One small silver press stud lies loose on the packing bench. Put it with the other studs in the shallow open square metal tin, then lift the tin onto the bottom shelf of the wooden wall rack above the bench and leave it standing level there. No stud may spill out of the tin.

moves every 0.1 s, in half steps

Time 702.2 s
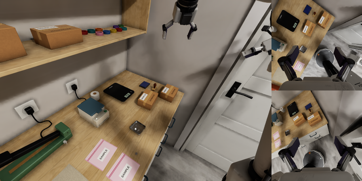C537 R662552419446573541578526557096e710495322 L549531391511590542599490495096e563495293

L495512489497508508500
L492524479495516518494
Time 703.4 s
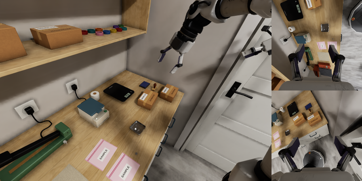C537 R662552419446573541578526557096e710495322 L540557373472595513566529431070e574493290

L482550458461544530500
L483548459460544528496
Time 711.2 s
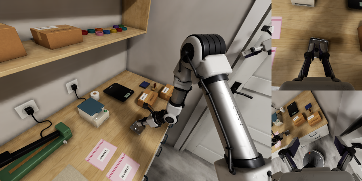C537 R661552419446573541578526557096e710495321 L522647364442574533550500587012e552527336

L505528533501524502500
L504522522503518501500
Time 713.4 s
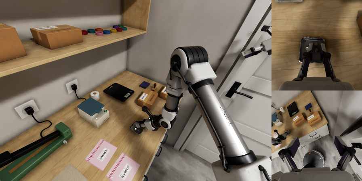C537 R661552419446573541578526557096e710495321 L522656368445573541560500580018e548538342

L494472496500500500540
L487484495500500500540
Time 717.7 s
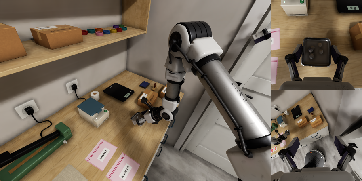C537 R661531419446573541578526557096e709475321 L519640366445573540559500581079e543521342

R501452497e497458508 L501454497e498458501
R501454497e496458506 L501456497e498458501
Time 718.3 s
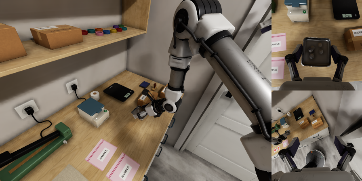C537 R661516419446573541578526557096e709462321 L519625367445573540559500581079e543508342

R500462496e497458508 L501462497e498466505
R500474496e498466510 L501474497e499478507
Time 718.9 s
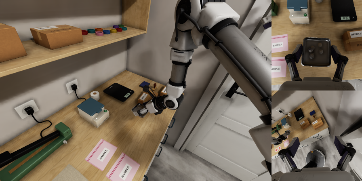C537 R661512419446573541578526557096e710455321 L519621367445573540559500581079e543503343

hold
hold
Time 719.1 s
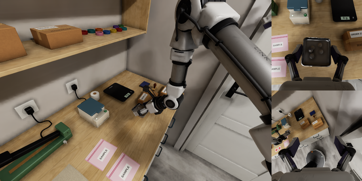C537 R661512419446573541578526557096e710455321 L519621367445573540559500581079e543503343

L489486510
L477474522
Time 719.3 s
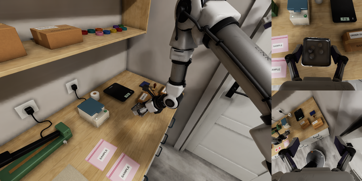C537 R662512419446573541578526557096e710455321 L518621367445573540559500581079e542503342

L464460532
L458450538502500499500
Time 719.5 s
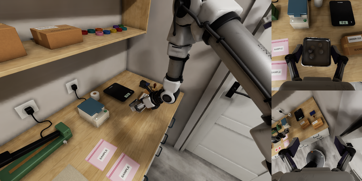C537 R662512419446573541578526557096e710455321 L513616372445573540559500581079e539499339

L453436545
L450424548
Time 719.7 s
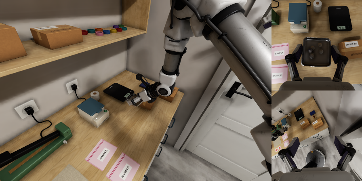C537 R661512419446573541578526557096e710455321 L508609377445573540559500581079e535495334

L452412547
L456404543
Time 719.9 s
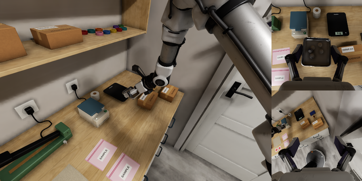C537 R661512419446573541578526557096e710455321 L503600382445573540559500581079e533490329

L463398535
L470396530
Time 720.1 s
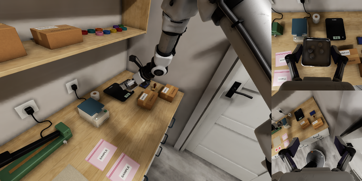C537 R661512419446573541578526557096e710455321 L499590385445573540559499581079e531484323

L474390525
L479390521
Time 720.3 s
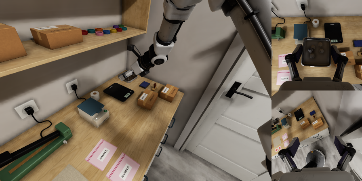C537 R661512419446573541578526557096e710455321 L497582387445573540559499581079e532479317

L484390517
L485390516
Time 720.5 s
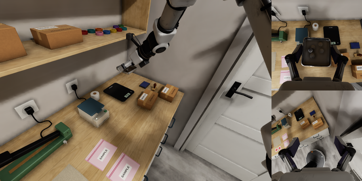C537 R661512419446573541578526557096e710455321 L495568390445573540559499581079e533475312

L483388515
L479388517
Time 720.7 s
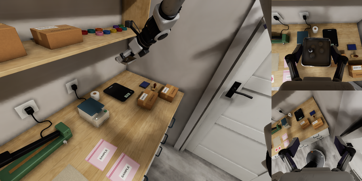C537 R661512419446573541578526557096e710455321 L493557392445573540559499581079e534471307

L474394524
L462404531501502502500
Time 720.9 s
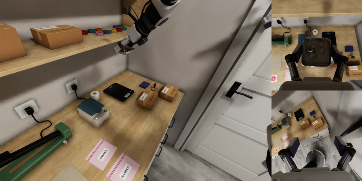C537 R661512419446573541578526557096e710455321 L490546394445573540559499581079e535469305

L444424544501506502500
L428446554501508502500
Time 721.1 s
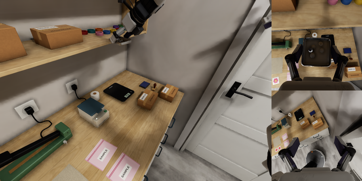C537 R662512419446573541578526557096e710455322 L486540398446573541560499580079e534470305

L418474561501510502500
L413492563501512502500
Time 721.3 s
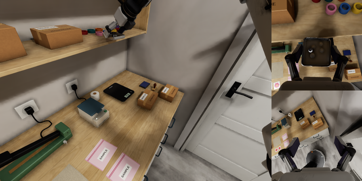C537 R661512419446573541578526557096e710455322 L475537406448574543564500577079e531474309

L410502562501510502500
L417506559
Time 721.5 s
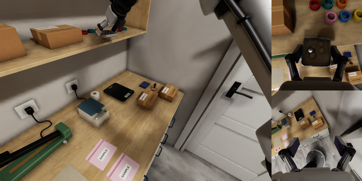C537 R661512419446573541578526557096e710455321 L466537412450574545566499575079e527481315

L431512550504504503500
L445518539
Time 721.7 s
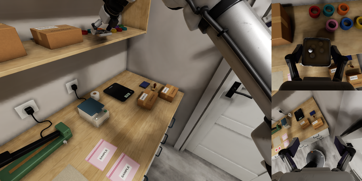C537 R661512419446573541578526557096e710455321 L460538417450574545567499574079e525489322

L463522524
L478522515
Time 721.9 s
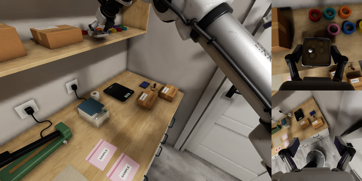C537 R661512419446573541578526557096e710455321 L455541420450573546567499574079e524495326

L491514504
hold
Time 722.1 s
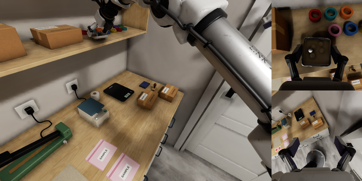C537 R661512419446573541578526557096e710455321 L454542421450573547567499574079e523498328

R503498496
hold
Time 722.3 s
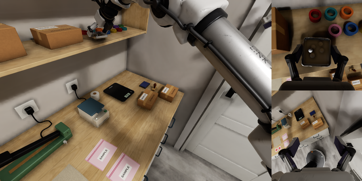C537 R661512419446573541578526557096e710455321 L454542421450573547567499574079e523498328

hold
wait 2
L505498496
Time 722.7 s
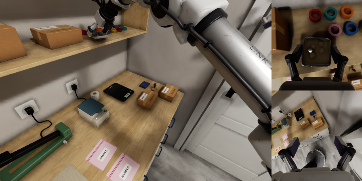C537 R661512419446573541578526557096e710455321 L454543421450573546567499574079e523498328

hold
hold
hold
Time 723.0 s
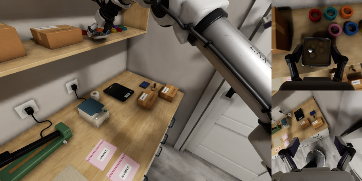C537 R661512419446573541578526557096e710455321 L454543421450573546567499574079e523498328

L505500496
L505504496
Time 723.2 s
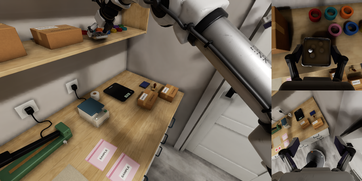C537 R661512419446573541578526557096e710455321 L454543421450573546567499574079e523498328

L505508496
L503510496
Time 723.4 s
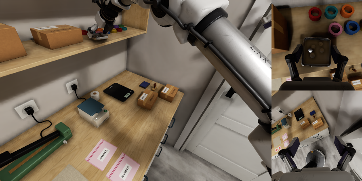C537 R661512419446573541578526557096e710455321 L454544421450573546567499574079e523498328

L503510496
L503510496
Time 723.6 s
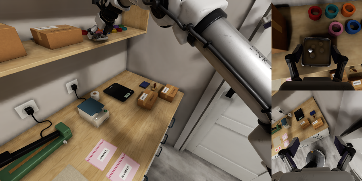C537 R661512419446573541578526557096e710455321 L454545421450573546567499574079e523498328

L505508496
L505510496
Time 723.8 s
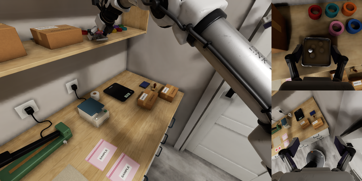C537 R661512419446573541578526557096e710455321 L454546421450573546567499574079e523498328

L505498496
hold
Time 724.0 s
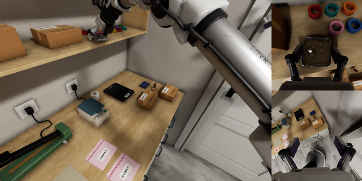C537 R661512419446573541578526557096e710455321 L454546421449573546567500574079e523498328

hold
hold
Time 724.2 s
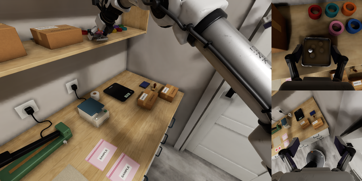C537 R661512419446573541578526557096e710455321 L454546421449573546567499574079e523498328

hold
hold
L503498496500500500517
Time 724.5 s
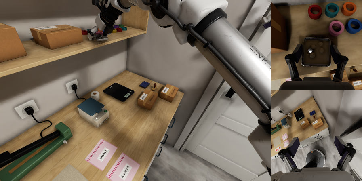C537 R661512419446573541578526557096e710455321 L454546421450573546567499574079e523498328

hold
hold
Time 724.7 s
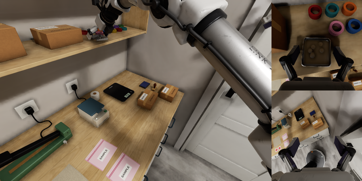C537 R661512419446573541578526557096e710455321 L454546421450573546567499574096e523498328

hold
L506494495
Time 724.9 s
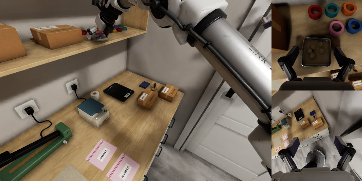C537 R661512419446573541578526557096e710455321 L454546421450573546567499574096e523498328

L516482486
L528470476
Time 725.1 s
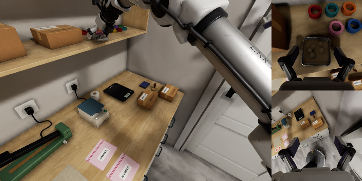C537 R661512419446573541578526557096e710455321 L455546421450573546567499574096e523497327

L550462461497500499500
L568462448
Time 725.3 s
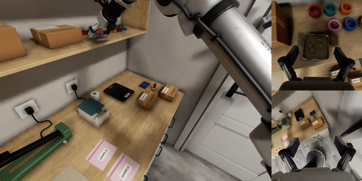C537 R661512419446573541578526557096e710455321 L459542417450573546567500574096e524490322

L584468440
L590478438496498497500
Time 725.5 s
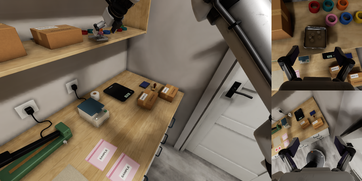C537 R661512419446573541578526557096e710455321 L467538412450573546567500574096e527482316

L587486441
L575492449
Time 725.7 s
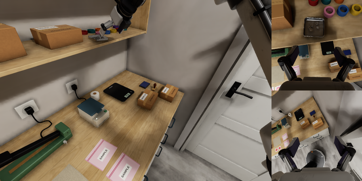C537 R661512419446573541578526557096e710455321 L476537406450574545567500574096e530475310

L557494462496500497500
L540496472
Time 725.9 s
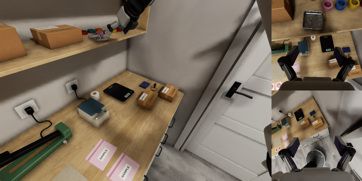C537 R661512419446573541578526557096e709455321 L482536402450574545567500574096e532471306

L521498483
hold
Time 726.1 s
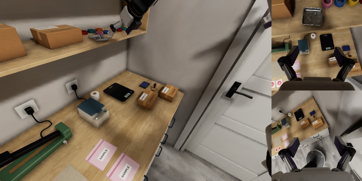C537 R661512419446573541578526557096e709455321 L485536400450575544567500574096e534470304

hold
hold
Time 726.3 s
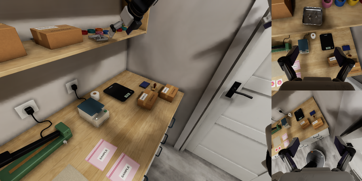C537 R661512419446573541578526557096e709455321 L485536400450575544567500574096e534470304

hold
hold
L501496497
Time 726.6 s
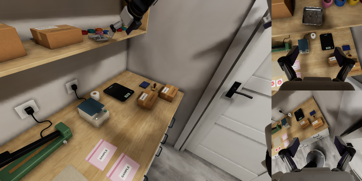C537 R661512419446573541578526557096e710455321 L485536400451575544567500574096e534470304

hold
hold
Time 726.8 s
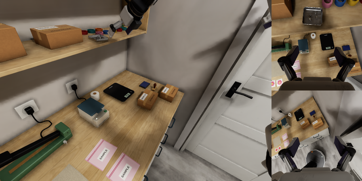C537 R661512419446573541578526557096e710455321 L485536400451575544567500574096e533470304

hold
hold
